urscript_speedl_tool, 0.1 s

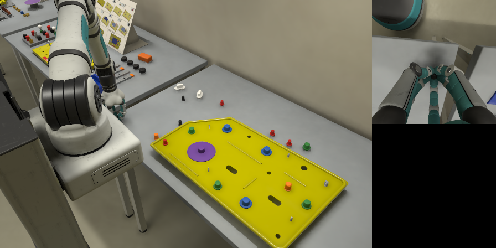R -358 907 1162, 0 100 0, 13 0 99, 8, tips 0 -12 146, 12 -4 146, 7 10 145, -7 10 146, -12 -4 145. Base. Camera 885, -4 64 77, 100 6 0

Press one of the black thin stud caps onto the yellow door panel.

speedl(in_tool([0.000, 0.000, -0.121, 0.00, 0.00, 0.00]), a=5)
rq_move(255)
set_thumb([0.000, 0.000, 0.000])
set_index([0.000, 0.000, 0.000])
set_middle([0.000, 0.000, 0.000])
set_ring([0.000, 0.000, 0.000])
set_little([0.000, 0.000, 0.000])
set_base([0.000, 0.000, 0.00])
